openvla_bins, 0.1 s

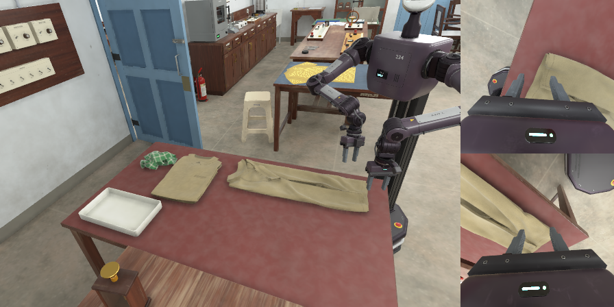R 600 30 1375, -2 95 30, 94 -8 33, 51. L 633 145 1186, 3 86 50, -100 1 5, 53. Base. Camera 932, -7 -83 -55

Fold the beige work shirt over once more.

131 133 122 126 140 133 119 126 130 129 129 134 131 124 128 128 128
